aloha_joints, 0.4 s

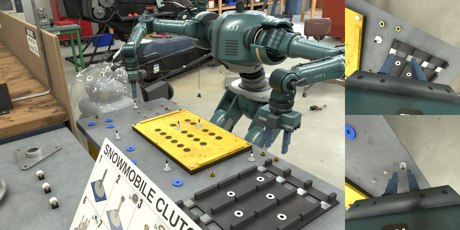R joints 100 53 -111 104 93 -76 72, 452 -257 73, 0 0 -100, -39 -92 0, 25. L joints 121 95 -123 103 87 -88 19, 348 513 95, 1 -1 -100, -18 98 -1, 44. Torso joints 312. Base. Camera 1050 1072 585, -47 -78 -40, -84 54 -5
[2.112, 1.659, -2.150, 1.792, 1.524, -1.532, 0.333, 0.40, 1.740, 0.929, -1.939, 1.818, 1.619, -1.321, 1.264, 0.23, 0.312, 0.000, 0.000, 0.000]

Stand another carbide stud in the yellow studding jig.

[2.112, 1.658, -2.150, 1.792, 1.524, -1.532, 0.333, 0.40, 1.711, 0.926, -1.947, 1.809, 1.595, -1.296, 1.264, 0.23, 0.312, 0.000, 0.000, 0.000]
